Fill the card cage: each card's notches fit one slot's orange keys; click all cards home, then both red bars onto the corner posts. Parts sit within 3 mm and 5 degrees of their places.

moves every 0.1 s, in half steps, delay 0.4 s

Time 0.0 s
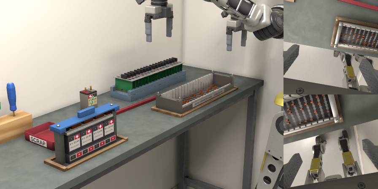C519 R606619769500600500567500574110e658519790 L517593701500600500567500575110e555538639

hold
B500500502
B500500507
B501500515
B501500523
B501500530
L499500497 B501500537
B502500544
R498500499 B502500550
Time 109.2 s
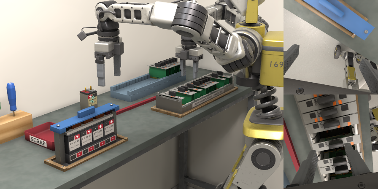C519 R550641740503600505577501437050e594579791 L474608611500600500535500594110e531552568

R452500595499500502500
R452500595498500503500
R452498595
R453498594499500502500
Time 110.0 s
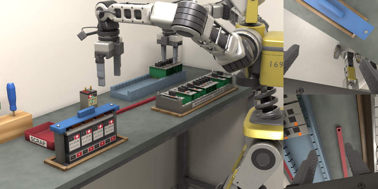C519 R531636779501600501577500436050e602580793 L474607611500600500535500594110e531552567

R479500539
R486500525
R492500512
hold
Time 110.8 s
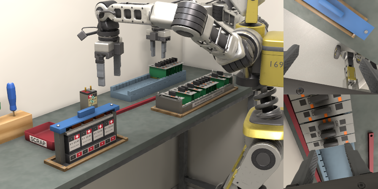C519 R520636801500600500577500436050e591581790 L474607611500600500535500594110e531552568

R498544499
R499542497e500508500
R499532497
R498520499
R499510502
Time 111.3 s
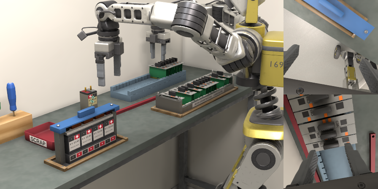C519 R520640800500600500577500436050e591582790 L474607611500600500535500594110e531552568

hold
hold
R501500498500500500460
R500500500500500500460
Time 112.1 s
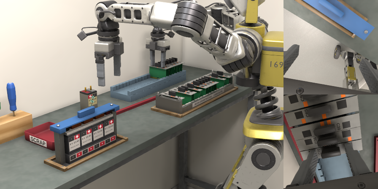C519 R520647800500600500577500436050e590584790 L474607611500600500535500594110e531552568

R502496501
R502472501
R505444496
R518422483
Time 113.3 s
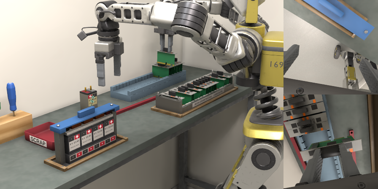C519 R530625787500600501577501436031e601578792 L474607611500600500535500594110e531552568

R505504389501500498500
R505504389e449476479
R504504391501500498500e443476475
R504504391e438480471
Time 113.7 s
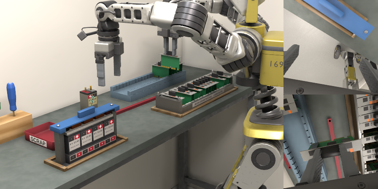C519 R532625764501600502577501436031e599575791 L474607611500600500535500594110e531552568

R504504391e431480463
R504506395
R504508405499500497500
R504516424
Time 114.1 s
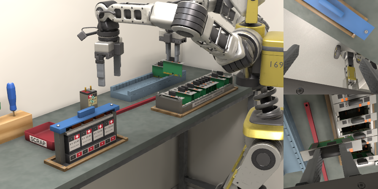C519 R534626741502600504577501436031e588571787 L474608611500600500535500594110e531552568

R502526446
R501528469499500502500
R500522488
R499512497
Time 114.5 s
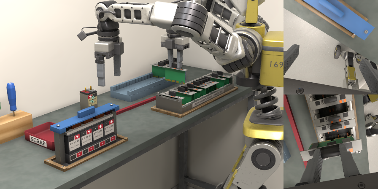C519 R535628719503600504577500437031e574567778 L474607611500600500535500594110e531552568

R500504500
hold
hold
R499516502
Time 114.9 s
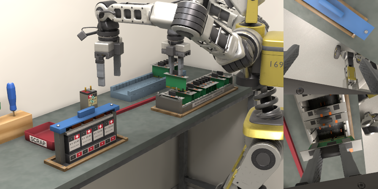C519 R535633714503600504577500436031e568568774 L474607611500600500535500594110e531552568

R499532502502500501500
R499536502
R500530500
R499530502
R498532503
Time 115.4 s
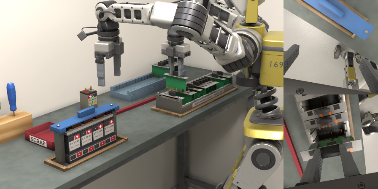C519 R535634714503600504577500436031e567569774 L474607611500600500535500594110e531552568

R496534502e496508499
R499536502e493508496
R500536500e492516497
R500536500
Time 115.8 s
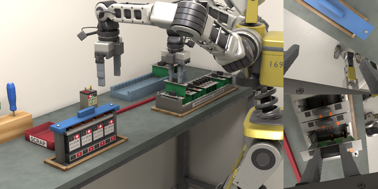C519 R534641714502600504577501437031e566573774 L474607611500600500535500594110e531552568

R500532500
R501530498
R501526498
R500530500
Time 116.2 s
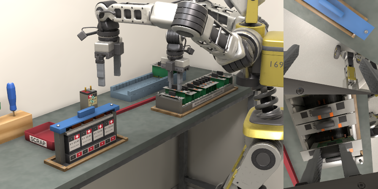C519 R534649714502600504577501436031e565576774 L474607611500600500535500594110e531552568

R502532501
R502530501
R502520501
R502510501
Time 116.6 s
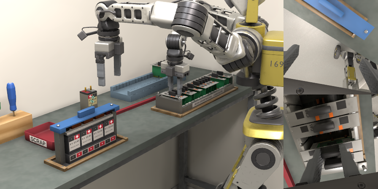C519 R534653714503600505577501437031e563578774 L474607611500600500535500594110e531552568

R502502501
R502496501
R500494500
hold
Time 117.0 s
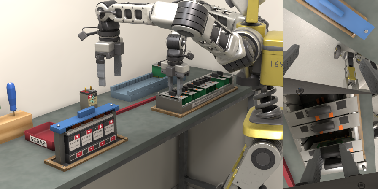C519 R534653714502600505577501437031e563579774 L474608611500600500535500594110e531552567

hold
hold
R500494500500500500519
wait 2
R502502501
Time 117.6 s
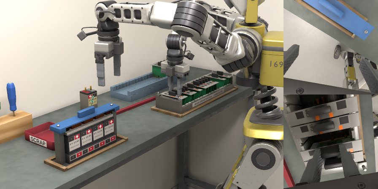C519 R534653714502600504577501437031e564579774 L474607611500600500535500594110e531552568

R502496501
R501468503
R499438509
R495428537
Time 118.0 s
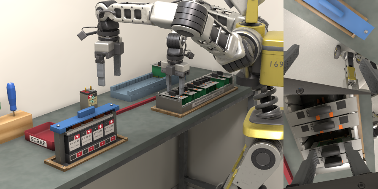C519 R534652714502600504577501437050e564578774 L474607611500600500535500594110e531552568

R493436569
R490462596498500499500e572490547
R487486608497500501500e577506547
R486498613e570512539
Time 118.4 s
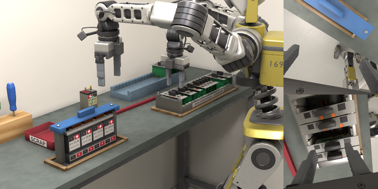C519 R534644716502600504577501437050e566575775 L474607611500600500535500594110e531552568

R488500614
R487498616499500502500
R485500614
R486500613499500502500
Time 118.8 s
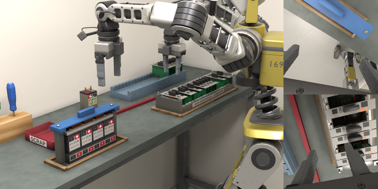C519 R532637736502600503577500437050e580573784 L474608611500600500535500594110e531552567

R486498613
R486498613499500502500
R486498613e512500503
R489500609
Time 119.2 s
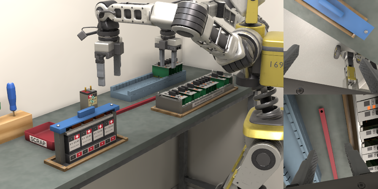C519 R529637761501600501577500436050e592576790 L474607611500600500535500594110e531552568

R487498604
R489500586500500500500
R491498568
R494500546
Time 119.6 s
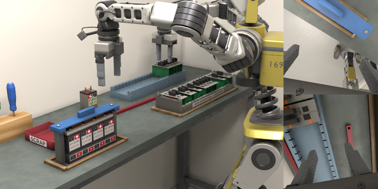C519 R526636785500600500577500436050e598579792 L474607611500600500535500594110e531552568

R495500530
R497500515
hold
hold
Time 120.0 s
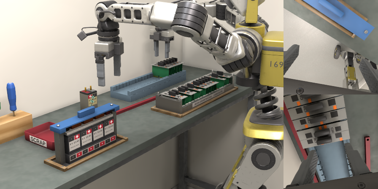C519 R524636802500600500577500436050e596579791 L474608611500600500535500594110e531552568

hold
R498516496
R496534495
R498544496
R498542499
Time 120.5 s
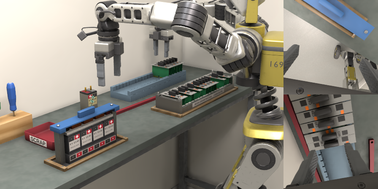C519 R524636805500600500577500436050e594580791 L474607611500600500535500594110e531552568

R500532500
R500520500
R500510500
hold
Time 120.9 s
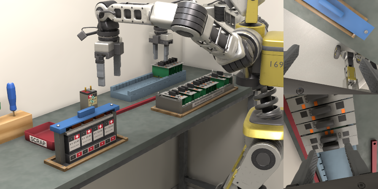C519 R523642804500600500577500436050e594582791 L474607611500600500535500594110e531552568

R500500500
R500500500500500500460
R500500500500500500460
R500500500500500500460
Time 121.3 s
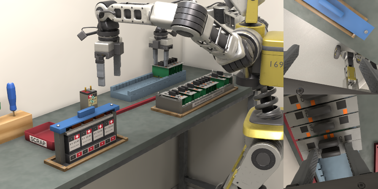C519 R523647804500600500577500436050e594583791 L474607611500600500535500594110e531552568

hold
R500496500
R501472498
R505444496
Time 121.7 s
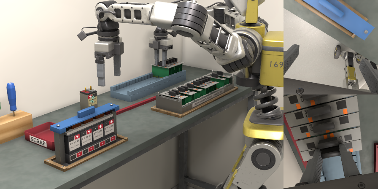C519 R523647804500600500577500436031e594583791 L474607611500600500535500594110e531552568

R517424485
R533416471
R554428457e559478508
R571446446501500498500e571486508
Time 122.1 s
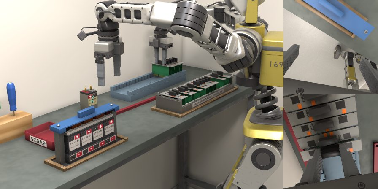C519 R523643804500600500577500436031e594583791 L474607611500600500535500594110e531552568

R581470441
R585488439502500497500
R590500439
R591504437501500496500
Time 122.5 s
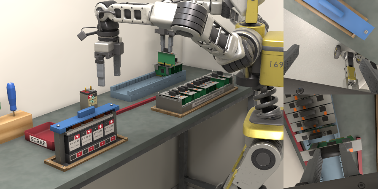C519 R532628797500600501577501436031e602578792 L474608611500600500535500594110e531552568

R591508437501500496500
R590508439502500497500
R586508441
R581510445
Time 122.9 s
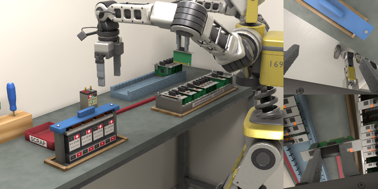C519 R550625784501600503577501436031e618580793 L474608611500600500535500594110e531552568

R565520454499500497500
R546528466
R525528480
R513524492
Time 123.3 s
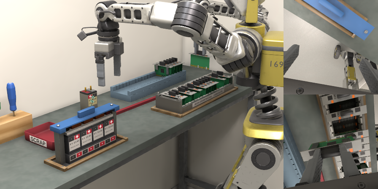C519 R569626772502600504577501437031e633587792 L474607611500600500535500594110e531552568

R504514498
hold
R500500500
hold
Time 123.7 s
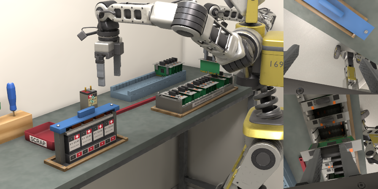C519 R577632766503600504577500436031e641591789 L474607611500600500535500594110e531552568

R500504500
R500518500499500502500
R502532501e510514492
R501534503
R499528502
